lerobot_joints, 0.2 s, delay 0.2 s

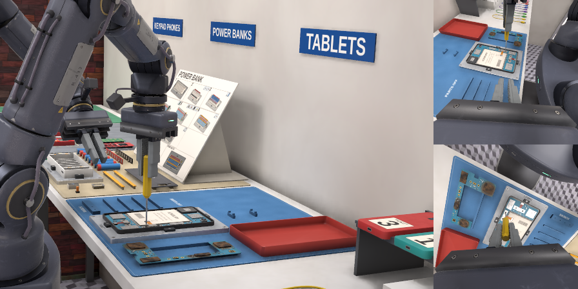R joints -27 24 14 105 -23 66 22, 361 -21 986, 0 0 -100, -50 86 0, 15. L joints 8 2 -20 128 36 63 50, 316 187 973, 15 -77 -63, -98 -18 -1, 9. Torso joints 470. Base. Camera -86 -1355 1301, 40 90 -18, 92 -40 4
{"right_j1.pos": -27.0, "right_j2.pos": 24.1, "right_j3.pos": 13.7, "right_j4.pos": 105.1, "right_j5.pos": -22.7, "right_j6.pos": 66.3, "right_j7.pos": 21.9, "right_grip.pos": 14, "left_j1.pos": 8.1, "left_j2.pos": 1.5, "left_j3.pos": -19.6, "left_j4.pos": 128.0, "left_j5.pos": 36.0, "left_j6.pos": 62.8, "left_j7.pos": 50.4, "left_grip.pos": 8, "t1.pos": 470.3, "forward.pos": 0.0, "left.pos": 0.0, "turn_left.pos": 0.0}

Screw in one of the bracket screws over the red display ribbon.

{"right_j1.pos": -23.0, "right_j2.pos": 24.0, "right_j3.pos": 20.5, "right_j4.pos": 105.5, "right_j5.pos": -24.4, "right_j6.pos": 67.3, "right_j7.pos": -7.5, "right_grip.pos": 0, "left_j1.pos": 8.1, "left_j2.pos": 1.5, "left_j3.pos": -19.6, "left_j4.pos": 128.0, "left_j5.pos": 36.0, "left_j6.pos": 62.8, "left_j7.pos": 50.4, "left_grip.pos": 9, "t1.pos": 470.3, "forward.pos": -0.1, "left.pos": 0.0, "turn_left.pos": 0.0}
